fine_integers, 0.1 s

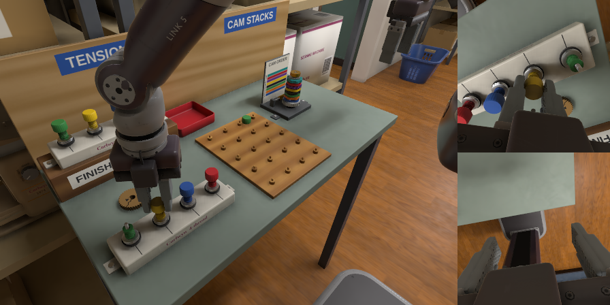R 331 -159 211, 0 0 -100, 0 -100 0, 94. L 411 503 86, 0 0 -100, 60 80 0, 24. Base. Camera 87 637 454, 58 -53 -62, -67 -74 1
33125,-15881,21148,31404,1,-31,9400,41097,50268,8585,-9924,-29763,-12,2432,0,0,0

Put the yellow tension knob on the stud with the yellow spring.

33141,-15854,21160,31415,1,-11,9400,41128,50247,8466,-17060,-26330,-7,1887,-15,-5,0
